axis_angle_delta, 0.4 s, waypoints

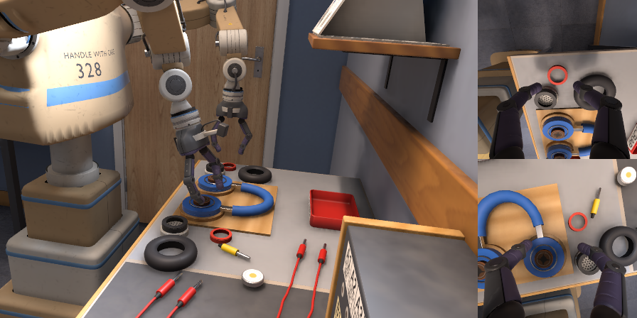R 391 -102 69, 36 -8 -93, -22 -98 0, 74, tips 0 -50 146, 0 41 143. L 372 234 59, 0 0 -100, 100 0 0, 51, tips 0 34 146, 0 -34 147. Base. Camera 557 -835 419, -14 93 -34, 98 17 6

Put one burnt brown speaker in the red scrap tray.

right position: -2.3 3.1 -0.6; rotation: 0.05 -0.27 0.96 43.1; gripper: 5.3; thumb: 0.0 1.3 -1.0; index: 0.0 -1.1 -1.3
left position: 0.0 0.0 0.0; gripper: 5.2; thumb: 0.0 0.0 0.0; index: 0.0 -0.1 0.0
base: 0.0 0.0 0.0
